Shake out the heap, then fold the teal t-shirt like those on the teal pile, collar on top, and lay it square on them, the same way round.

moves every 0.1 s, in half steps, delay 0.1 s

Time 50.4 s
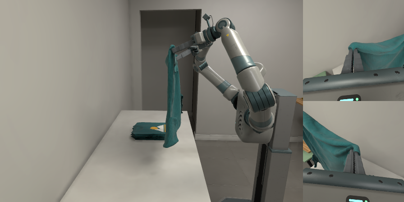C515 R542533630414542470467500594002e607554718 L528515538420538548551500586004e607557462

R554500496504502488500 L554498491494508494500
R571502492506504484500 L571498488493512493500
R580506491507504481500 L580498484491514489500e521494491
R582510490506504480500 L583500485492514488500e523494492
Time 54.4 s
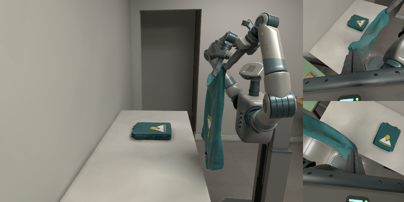C515 R605560621459591490477500597002e625530706 L593536526463574556584500555004e621562452

hold
hold
hold
hold
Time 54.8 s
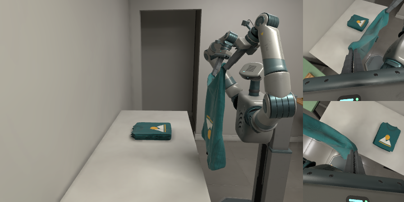C515 R605560621459591490477500597002e625530706 L593536526463574556584500555004e621562452

hold
hold
hold
hold
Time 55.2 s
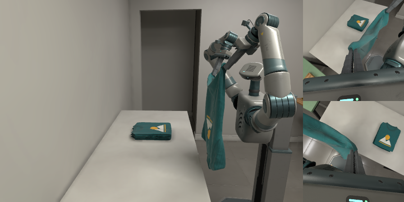C515 R605560621459591490477500597002e625530706 L593536526463574556584500555004e621562452

hold
hold
hold
hold
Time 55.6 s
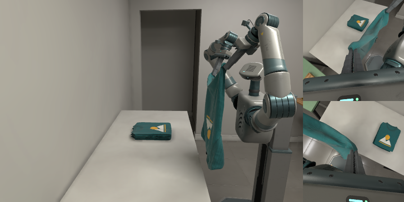C515 R605560621459591490477500597002e625530706 L593536526463574556584500555004e621562452

hold
hold
hold
hold
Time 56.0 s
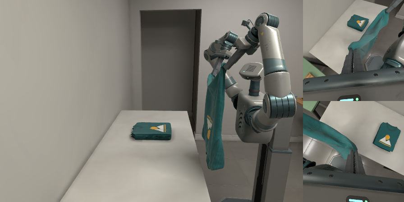C515 R605560621459591490477500597002e625530706 L593536526463574556584500555004e621562452

hold
hold
hold
hold
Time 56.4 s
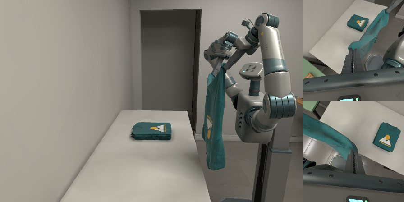C515 R605560621459591490477500597002e625530706 L593536526463574556584500555004e621562452

hold
hold
hold
hold
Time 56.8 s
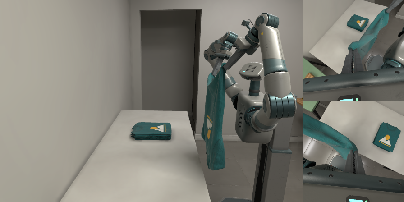C515 R605560621459591490477500597002e625530706 L593536526463574556584500555004e621562452

hold
hold
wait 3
R504502502 L504500502
R503514501 L504516502496498498500
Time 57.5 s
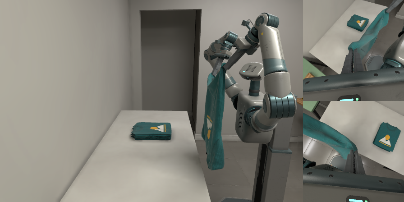C515 R605560621459591490477500597002e625530706 L593536526463574556584500555004e621562452

R503532501501502497500 L504536502492494495500
R501556502502502492500 L502564503487490491500
R502574503502502489500e472522508 L500584504485488488500
R502586503503502486500e469526511 L499598503483486485500
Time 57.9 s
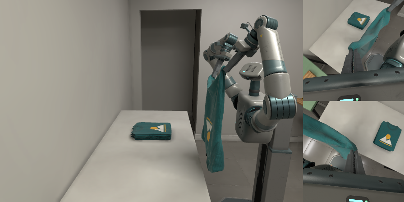C515 R605564621460591491478500597002e623531706 L593541526463577553582500557004e621564451

R502588503503502486500e470526510 L499602503482486483500
R502590503503502486500e464528507 L499602503480486484500
R502590503503502486500e463530505 L499602503480486484500
R501590502503502486500e460532504 L495602503480484484500
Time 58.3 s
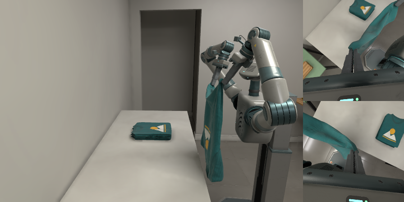C515 R605579621467594493479500598002e618535708 L592558527466584542577499564004e621569449

R499590503503502486500e459532503 L495602503482484483500
R498590504503504486500e458534501 L491602504483482485500
R498590504503502486500e457536499 L488600503486482485500
R496590505502502489500e458536501 L477598505488482489500
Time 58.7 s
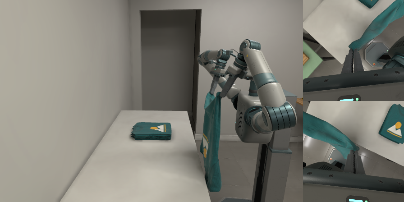C515 R604594621475597495480500598002e612540708 L591575527471591530571499571004e620572447

R492588503500502493500e461538502 L468594506492482491500
R483586504e462538503 L458590508496484493500
R475584506 L450586511496484493500
R467580507500502500500 L443582511497484495500
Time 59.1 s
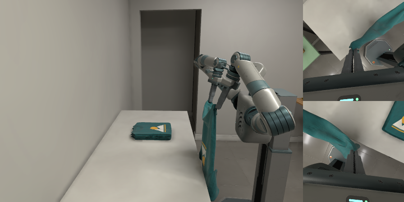C515 R602610621480598496481500598002e604548708 L585593528475594521563499578004e617578446

R460578509 L438580511495482496500
R456576509500504500500 L434576512495482496500
R452574510e466552510 L434574512495482496500e470508510
R450572511 L432572513497484495500e469510511
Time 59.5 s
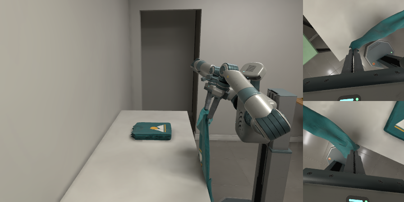C515 R595623623480598497482500598002e597556709 L574606529476596516555499584004e612581447

R447570510499502503500 L432572513498486497500e468508513
R445568511499502503500 L430572514498488501500
R445568511 L429572512499492503500
R443568511499504503500 L428572513502494506500
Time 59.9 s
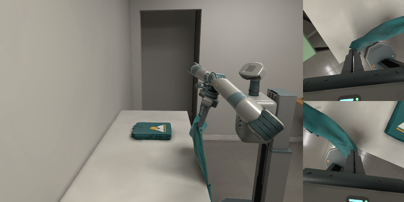C515 R587634624480598497483500599002e594562710 L564617531478597513549499587004e608582449

R443566511499504506500 L427568512
R441564512498504508500 L425566513503496508500
R439562513498502508500 L425564513502496506500
R437560512498502508500e485550510 L423564514503496508500e469518515
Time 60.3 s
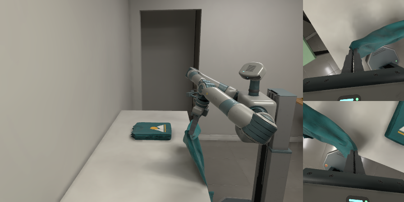C515 R578645625478598497485500599002e589572712 L552629533475596513547500588004e604586450

R437560512500502507500 L422562515502496506500e467516514
R434558512498504508500 L419560514504496507500e468516516
R434556512498504508500 L419560514503496505500e463514519
R429554512498504508500 L418558513502494506500
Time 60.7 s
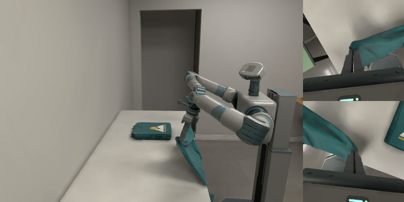C515 R567655627475597496486500599002e587580714 L539640535472595514545500589004e598589452

R429552512500502507500 L417558515502494506500
R428550513500502507500 L416556514503494508500
R428548513499502510500 L416556514
R426546514499502510500 L416554514503496508500
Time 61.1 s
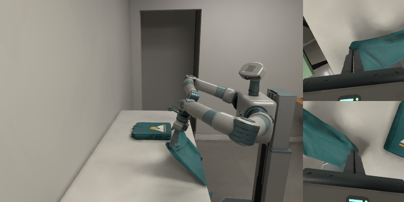C515 R555664629471596496488500599002e585588715 L525650537470594514542500591004e592591456

R426544514499504510500 L414552515503496508500e455514534
R422542515498504508500 L413550516503496508500
R422542515498504508500 L412550514504496509500
R420538513499502510500 L412550514504496509500
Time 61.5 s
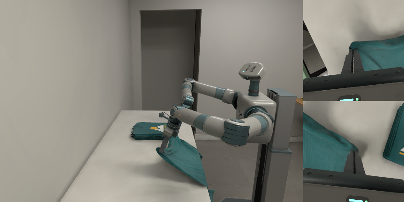C515 R542672631467594497489500599002e583595715 L511659539467593515541500591004e585594461

R420536513499502510500e490530492 L412550514502494511500
R419536514500502512500e490528492 L413548516502494511500
R419534514499504510500 L413546516502494511500
R419534514499504510500 L410546515504496509500
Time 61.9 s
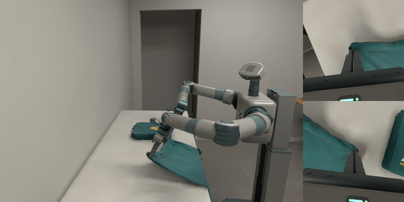C515 R529679633463593497490500600002e582600714 L496668541462591516538500592004e578597467

R417532515499504510500 L410544515504496509500e455526548
R417530515499502510500 L409544514504496509500e452524555
R417528515498502511500 L410542515502496511500e453526556
R416524514498502511500 L409540514502494511500
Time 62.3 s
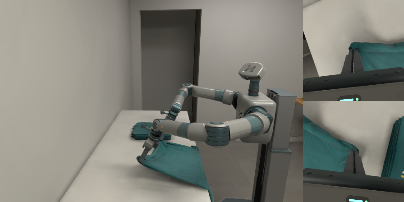C515 R515684635458591497492499600002e580605712 L481676544458589517536499593004e570601474

R416524514499502510500 L408540516502494511500
R414522515499502510500 L405538516504494509500
R417520515499504510500 L410538515503496508500
R429516512 L422530512503496508500
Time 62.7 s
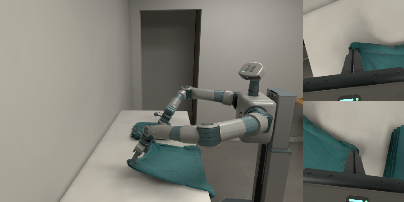C515 R501689637454589497493500600002e578610709 L466683546454587517534500594004e563607484

R446510509500502507500 L443522511
R468504506 L467510507
R488500503 L486502504
hold
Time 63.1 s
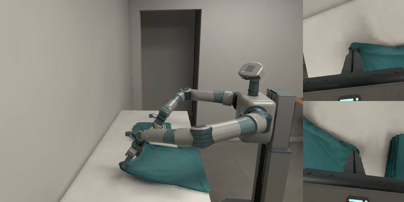C515 R491691639451587497494500600002e576613706 L454688548451585517533500595004e559612492

hold
hold
hold
hold
